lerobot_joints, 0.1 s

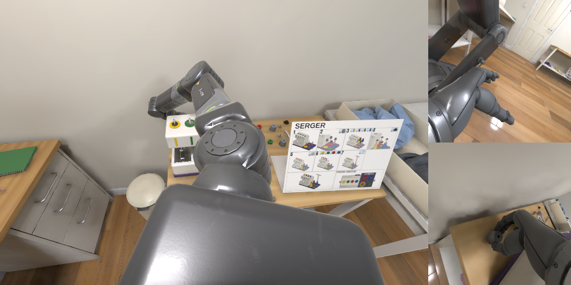R joints 71 68 -112 59 74 -76 121, 302 -676 791, -13 8 -99, -53 -85 0, 26, tips 15 26 125, 24 66 126, 7 67 126, -9 40 66, -21 39 60. L joints 1 21 -46 30 60 -90 -104, -83 334 552, -77 44 -47, 51 86 -3, 96, tips 15 12 123, 21 -106 124, 4 -106 125, -13 -107 122, -28 -104 102. Torso joints 344. Base. Head -77 49. Camera 12 -78 1433, 14 -64 -75, -98 -22 1
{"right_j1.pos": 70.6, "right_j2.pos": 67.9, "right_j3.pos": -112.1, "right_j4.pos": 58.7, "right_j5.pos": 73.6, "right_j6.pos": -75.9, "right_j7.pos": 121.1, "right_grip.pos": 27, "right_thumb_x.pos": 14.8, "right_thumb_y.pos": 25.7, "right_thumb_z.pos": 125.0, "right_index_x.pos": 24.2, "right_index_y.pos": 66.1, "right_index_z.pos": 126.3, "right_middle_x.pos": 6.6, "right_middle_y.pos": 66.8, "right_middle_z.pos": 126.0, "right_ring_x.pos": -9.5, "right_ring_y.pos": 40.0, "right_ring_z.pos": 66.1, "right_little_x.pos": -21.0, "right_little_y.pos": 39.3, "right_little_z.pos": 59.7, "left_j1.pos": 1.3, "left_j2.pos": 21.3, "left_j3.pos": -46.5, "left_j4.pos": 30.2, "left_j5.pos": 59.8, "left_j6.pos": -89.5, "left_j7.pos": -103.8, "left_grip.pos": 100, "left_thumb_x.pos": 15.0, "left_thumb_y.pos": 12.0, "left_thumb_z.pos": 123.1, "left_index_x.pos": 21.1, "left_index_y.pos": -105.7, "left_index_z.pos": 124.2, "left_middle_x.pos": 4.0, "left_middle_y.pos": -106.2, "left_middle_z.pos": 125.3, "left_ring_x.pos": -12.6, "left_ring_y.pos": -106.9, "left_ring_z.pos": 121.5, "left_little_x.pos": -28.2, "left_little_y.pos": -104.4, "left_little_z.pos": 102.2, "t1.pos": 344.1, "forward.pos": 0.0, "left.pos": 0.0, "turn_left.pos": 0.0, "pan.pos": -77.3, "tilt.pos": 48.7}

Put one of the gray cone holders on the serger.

{"right_j1.pos": 70.6, "right_j2.pos": 67.9, "right_j3.pos": -112.1, "right_j4.pos": 58.6, "right_j5.pos": 73.6, "right_j6.pos": -75.9, "right_j7.pos": 121.1, "right_grip.pos": 9, "right_thumb_x.pos": 16.8, "right_thumb_y.pos": 46.7, "right_thumb_z.pos": 117.9, "right_index_x.pos": 22.2, "right_index_y.pos": 54.1, "right_index_z.pos": 122.2, "right_middle_x.pos": 5.6, "right_middle_y.pos": 55.8, "right_middle_z.pos": 121.0, "right_ring_x.pos": -9.5, "right_ring_y.pos": 40.0, "right_ring_z.pos": 63.1, "right_little_x.pos": -21.0, "right_little_y.pos": 39.3, "right_little_z.pos": 56.7, "left_j1.pos": 1.3, "left_j2.pos": 21.3, "left_j3.pos": -46.5, "left_j4.pos": 30.2, "left_j5.pos": 59.8, "left_j6.pos": -89.5, "left_j7.pos": -103.8, "left_grip.pos": 100, "left_thumb_x.pos": 15.0, "left_thumb_y.pos": 12.0, "left_thumb_z.pos": 123.1, "left_index_x.pos": 21.1, "left_index_y.pos": -105.7, "left_index_z.pos": 124.2, "left_middle_x.pos": 4.0, "left_middle_y.pos": -106.2, "left_middle_z.pos": 125.3, "left_ring_x.pos": -12.6, "left_ring_y.pos": -106.9, "left_ring_z.pos": 121.5, "left_little_x.pos": -28.2, "left_little_y.pos": -104.4, "left_little_z.pos": 102.2, "t1.pos": 344.1, "forward.pos": 0.0, "left.pos": 0.0, "turn_left.pos": 0.0, "pan.pos": -77.1, "tilt.pos": 48.7}
